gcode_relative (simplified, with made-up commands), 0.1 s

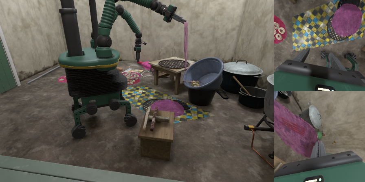R 604 -360 903, 54 -73 -42, 26 -33 91, 2. L 475 263 492, -7 1 -100, -17 -98 0, 79. Base. Camera -128 -1447 972, 29 85 -43, 94 -33 -2

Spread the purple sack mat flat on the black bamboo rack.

T1 G91 G1 X0.0 Y0.0 Z0.0 A0.0 B0.0 C0.2 S0.0
M100 (base) 6.1 28.6 1.1
